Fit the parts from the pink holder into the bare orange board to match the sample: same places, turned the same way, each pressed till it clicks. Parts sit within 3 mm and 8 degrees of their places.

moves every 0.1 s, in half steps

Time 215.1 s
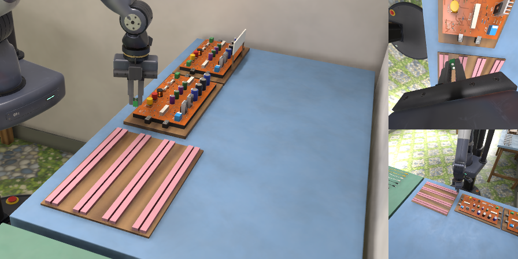C531 R473651534500600499600500497012e419528541

R516506578500558500500
R515520568500536500500
R511534552502518499500
R506542528
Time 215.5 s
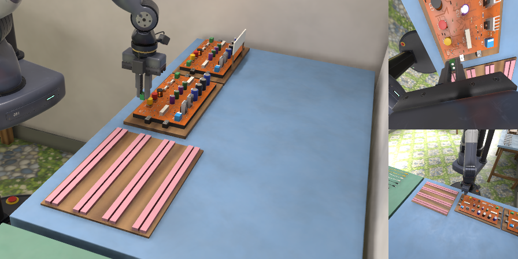C531 R476655550499600500594501467012e424531548

R500542511
R499530503
R498514501
hold
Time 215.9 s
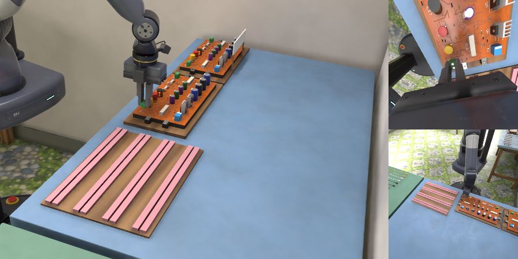C531 R477662551500600500594500467012e429535549

hold
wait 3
R498498496
hold
hold
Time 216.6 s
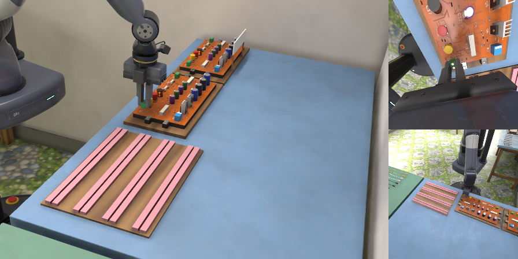C531 R477662551500600500594500467012e429535549

R497500499
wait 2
R497504499
R497508499
R498510501
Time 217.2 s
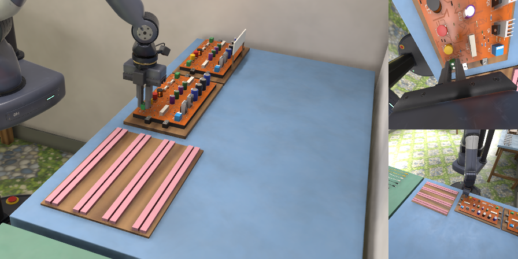C531 R477664551500600500594500467012e430535549

R498510501
R499508498
R497506497
R497508499
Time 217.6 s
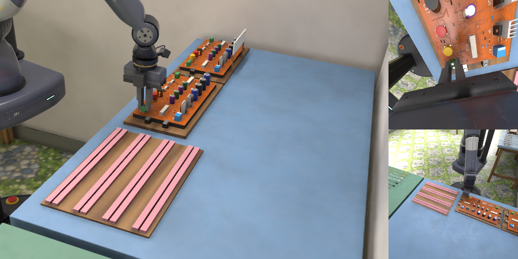C531 R477665551500600500594500467012e431536549

R497512499
R497516499
R497518499
R497518499
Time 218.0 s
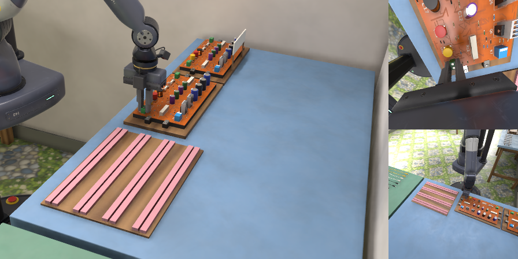C531 R477667551500600500594500466012e432537549

R497516499
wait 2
R497508499
R497502499
R497500499
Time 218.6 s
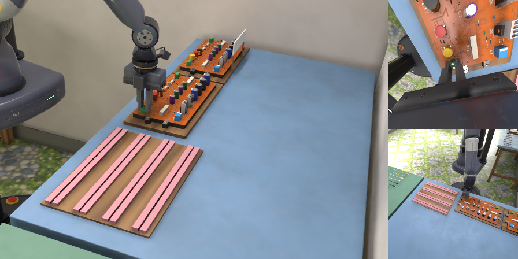C531 R477666551500600500594500466012e432537549

R497496499
hold
hold
R497496499500500500513
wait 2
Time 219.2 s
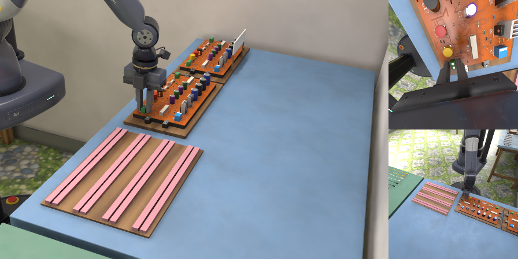C531 R477666551500600500594500466022e432537549

hold
hold
hold
R497482499
R497462499
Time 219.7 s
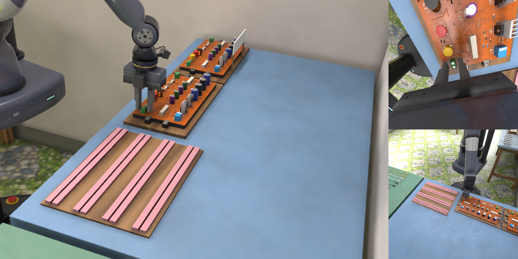C531 R477665551500600500594500466025e431536549

R499434498
R499414498
R499404498
R498404496500500500535
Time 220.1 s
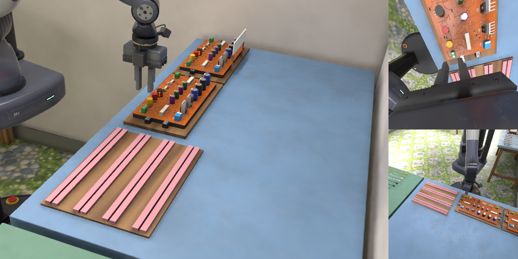C531 R477650551500600500594500467025e419528548

R497416475
R497436449
R495462421
R495484401
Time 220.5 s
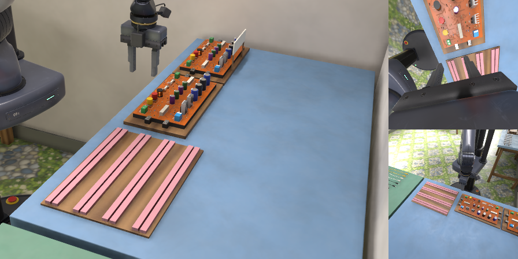C531 R476633541500600500594500467056e410523544

R493496393
R493500393
R493500398
R493500407
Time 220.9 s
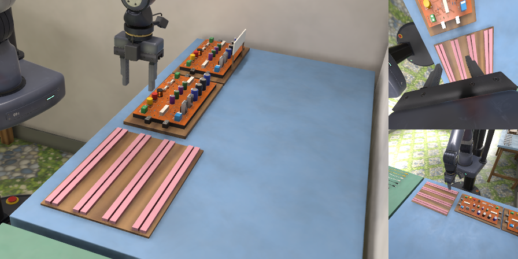C531 R475632517500600501594500467060e410524536

R494500424
R496500443
R498500461
R498500477
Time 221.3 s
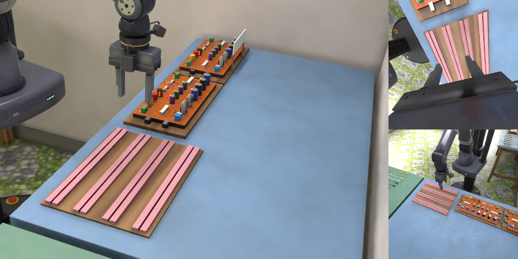C531 R475632505500600500594500467060e411526531

hold
hold
hold
hold
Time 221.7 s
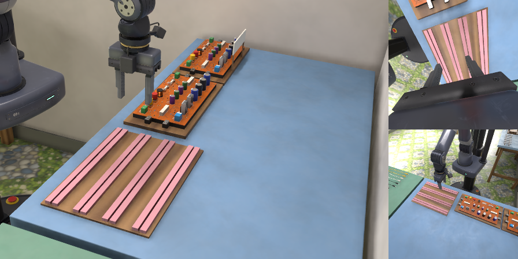C531 R475633503500600500594500467060e412526530

hold
hold
hold
hold
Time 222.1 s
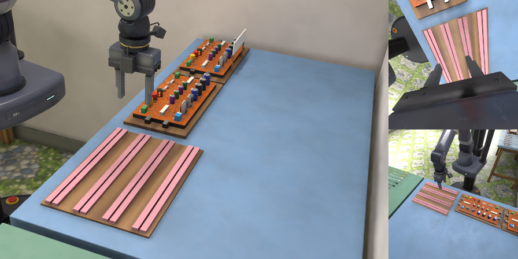C531 R475633503500600500594500467060e412526530

hold
hold
hold
hold
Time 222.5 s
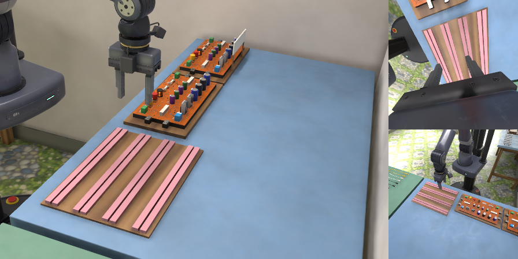C531 R475633503500600500594500467060e412526530

done
